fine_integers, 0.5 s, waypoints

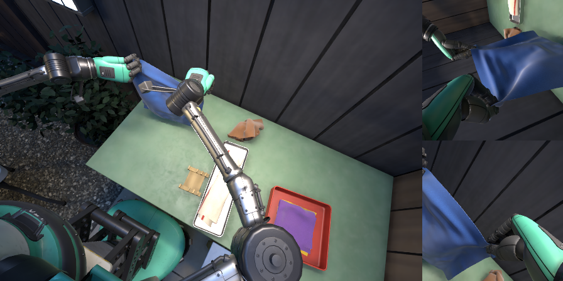R 597 -99 1063, 26 6 -96, 93 25 27, 0, tips 14 43 125, 24 51 126, 3 52 127, -12 47 122, -27 49 109. L 595 137 1056, 90 8 -43, -8 100 1, 0, tips 13 -41 124, 21 -49 125, 3 -49 126, -13 -47 122, -28 -49 109. Base. Camera 238 -305 1560, 41 15 -90, 45 -89 5
59726,-9912,106304,18015,23407,3060,0,1368,4279,12509,2408,5058,12584,291,5198,12656,-1238,4734,12187,-2723,4901,10890,59481,13680,105615,-786,20167,595,0,1305,-4144,12420,2086,-4924,12526,348,-4868,12629,-1285,-4733,12178,-2782,-4880,10932,0,0,0

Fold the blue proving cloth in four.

61055,-10097,105337,18118,23500,2823,0,1765,6645,11518,1993,3712,12022,459,4310,12199,-1237,4757,12186,-2728,4895,10890,60913,13582,104662,-807,20044,555,0,1755,-6312,11515,2011,-3767,12075,473,-4081,12245,-1283,-4804,12176,-2778,-4905,10930,13,-13,0
